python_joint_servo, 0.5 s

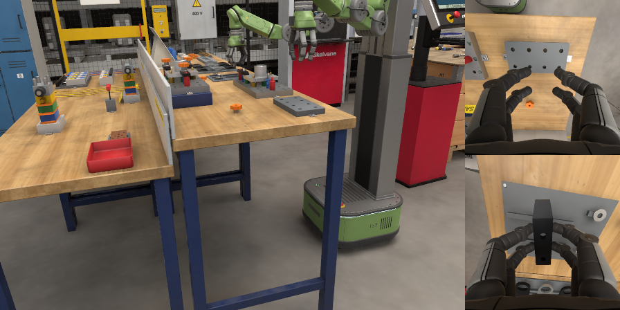R joints 20 11 52 52 114 155 83, 543 -366 957, 0 0 -100, 98 18 0, 23, tips 18 -18 146, 18 21 146, -18 20 146, -18 -19 146. L joints 26 16 83 19 70 -159 -46, 529 415 1069, 0 0 -100, -1 100 0, 36, tips 19 26 147, 18 -26 147, -18 -26 147, -18 26 147. Torso joints 732. Base. Camera 1100 1610 1225, -23 -90 -37, -96 26 -4
right.servo_j([0.350, 0.193, 0.916, 0.910, 1.983, 2.710, 1.455])
right.gripper.move(0.023)
right.move_thumb(0.018, -0.018, 0.146)
right.move_index(0.018, 0.021, 0.146)
right.move_middle(-0.018, 0.020, 0.146)
right.move_ring(-0.018, -0.019, 0.146)
left.servo_j([0.458, 0.272, 1.442, 0.326, 1.216, -2.769, -0.808])
left.gripper.move(0.036)
left.move_thumb(0.019, 0.026, 0.147)
left.move_index(0.018, -0.026, 0.147)
left.move_middle(-0.018, -0.026, 0.147)
left.move_ring(-0.018, 0.026, 0.147)
torso.move(0.732)
base.move(0.000, 0.000, 0.000)

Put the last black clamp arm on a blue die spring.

right.servo_j([0.112, 0.014, 1.272, 0.747, 1.934, 2.767, 0.918])
right.gripper.move(0.008)
right.move_thumb(0.018, 0.011, 0.130)
right.move_index(0.018, -0.023, 0.120)
right.move_middle(-0.018, -0.022, 0.121)
right.move_ring(-0.018, 0.023, 0.121)
